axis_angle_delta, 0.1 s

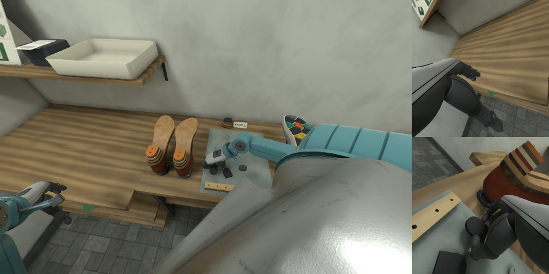R 319 -292 24, 0 0 -100, 71 70 0, 20, tips 17 21 107, 17 69 108, 6 44 65. L 482 183 187, 0 0 -100, -100 0 0, 96, tips 15 12 123, 21 -106 124, 4 -106 125. Base. Head -42 49. Camera 109 -52 628, 48 -44 -76, -67 -74 0

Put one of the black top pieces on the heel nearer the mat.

right position: 0.1 0.1 0.3; gripper: 0.5; thumb: 0.0 0.8 -0.3; index: 0.2 -1.0 -0.4; middle: 0.0 0.0 -0.1
left position: 0.0 0.0 0.0
head: 0.2 0.0
